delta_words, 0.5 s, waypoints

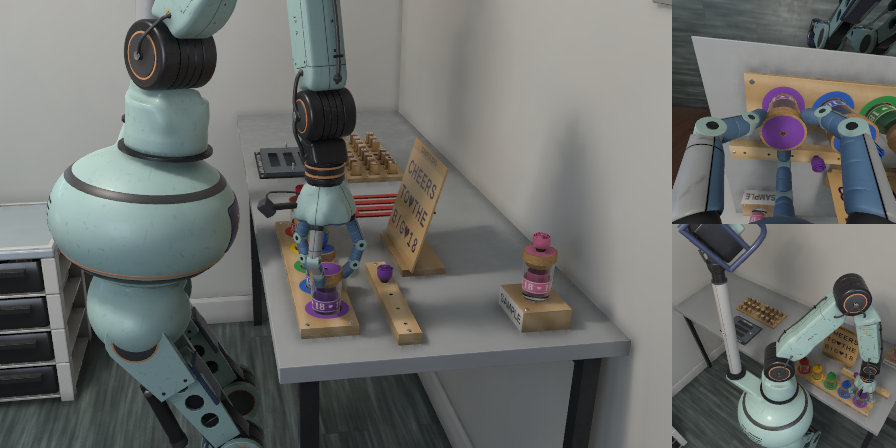R -13 511 1091, 1 100 0, 27 0 96, 43, tips 0 -29 146, 25 15 146, -25 15 146. Base. Camera 594, 0 37 93, 100 -1 0

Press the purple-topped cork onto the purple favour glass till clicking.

R down 15 tipaway 0 close 15t500527488i468483481m533481480 B500500500
